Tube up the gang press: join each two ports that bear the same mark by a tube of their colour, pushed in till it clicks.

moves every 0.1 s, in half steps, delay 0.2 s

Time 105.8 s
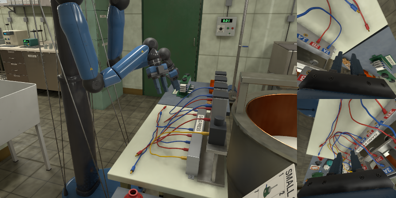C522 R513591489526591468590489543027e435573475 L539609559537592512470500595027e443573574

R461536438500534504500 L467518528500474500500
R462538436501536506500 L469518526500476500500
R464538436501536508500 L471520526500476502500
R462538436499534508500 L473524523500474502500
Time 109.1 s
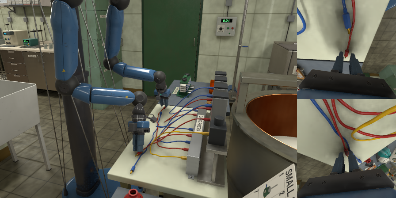C522 R485645448498589454574470440017e409573467 L522644573518593533412500547022e437572576

R485508514514500516500 L500510500
R493512511516500520500 L500510500
R499514510519500524500 L500508500
R501516512521500526500 L502506500
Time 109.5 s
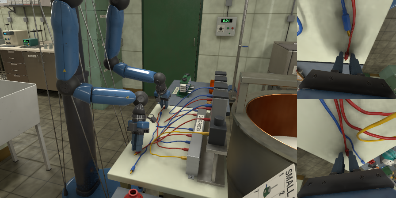C522 R483646450492591459576479438018e410573467 L522646573518593533412500547022e438572576

R501518510516498520500
R497518508512498513500
L502502502
hold
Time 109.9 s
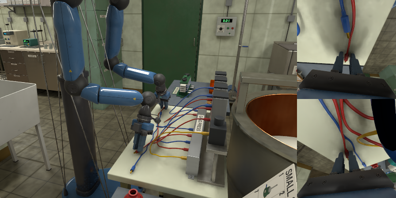C522 R483647451478593469578497437017e419574468 L522648573518593533412500547022e438572576

hold
R503502506
R505502507502500500483 L500502502500500500478
R505502507502500500500
